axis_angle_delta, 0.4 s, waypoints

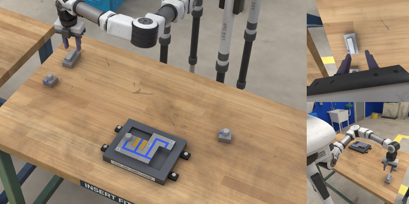R 588 -286 100, 0 1 -100, -32 95 1, 42. Base. Camera 1675 896 1452, -56 -40 -73, -59 81 1

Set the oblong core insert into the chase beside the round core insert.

position: -1.0 -2.2 -2.0; rotation: -0.10 -0.01 -1.00 3.8
base: 0.0 0.0 0.0
